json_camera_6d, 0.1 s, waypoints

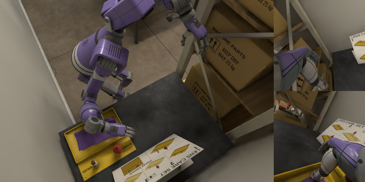R -63 236 1084, 38 34 86, 91 6 -42, 74, tips 16 3 125, 21 92 126, 4 92 125, -12 93 122. L 256 -203 844, 4 54 84, -82 -46 33, 74, tips 15 -2 124, 21 -92 126, 4 -92 125, -13 -92 122. Base. Camera 1110, -1 -45 -90
{"right": {"position": [-0.063, 0.236, 1.084], "rotation": [0.188, -0.940, 0.285, 0.908, 0.055, -0.416], "gripper": 0.074, "thumb": [0.016, 0.003, 0.125], "index": [0.021, 0.092, 0.126], "middle": [0.004, 0.092, 0.125], "ring": [-0.012, 0.093, 0.122]}, "left": {"position": [0.256, -0.203, 0.844], "rotation": [-0.565, 0.708, -0.424, -0.824, -0.458, 0.333], "gripper": 0.074, "thumb": [0.015, -0.002, 0.124], "index": [0.021, -0.092, 0.126], "middle": [0.004, -0.092, 0.125], "ring": [-0.013, -0.092, 0.122]}, "base": [0.000, 0.000, 0.000]}

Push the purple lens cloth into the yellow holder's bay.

{"right": {"position": [-0.062, 0.240, 1.082], "rotation": [0.189, -0.939, 0.286, 0.906, 0.054, -0.420], "gripper": 0.075, "thumb": [0.014, 0.002, 0.124], "index": [0.021, 0.091, 0.126], "middle": [0.004, 0.092, 0.125], "ring": [-0.012, 0.093, 0.122]}, "left": {"position": [0.256, -0.203, 0.845], "rotation": [-0.565, 0.708, -0.423, -0.824, -0.458, 0.333], "gripper": 0.074, "thumb": [0.015, -0.002, 0.124], "index": [0.021, -0.092, 0.126], "middle": [0.004, -0.092, 0.125], "ring": [-0.013, -0.092, 0.122]}, "base": [0.000, 0.000, 0.000]}
